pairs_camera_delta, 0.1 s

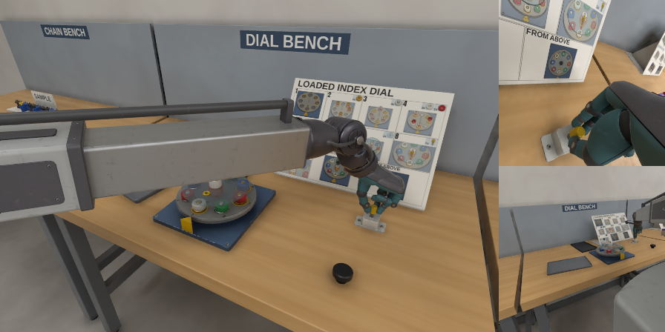R 290 96 705, 3 87 50, 99 -11 13, 9, tips 15 35 122, 24 60 122, 6 59 123, -8 29 70, -17 31 62. Base. Camera 494, -3 -87 -50

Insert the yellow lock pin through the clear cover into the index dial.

position x=+0 y=-14 z=-7 grip=-9 thumb thumb_x=+0 thumb_y=+8 thumb_z=-2 index index_x=+0 index_y=-1 index_z=+0 middle middle_x=-1 middle_y=-7 middle_z=-2 ring ring_x=+0 ring_y=-1 ring_z=-4 little little_x=+1 little_y=+0 little_z=-2 | base forward=+0 left=+0 turn_left=+0.0
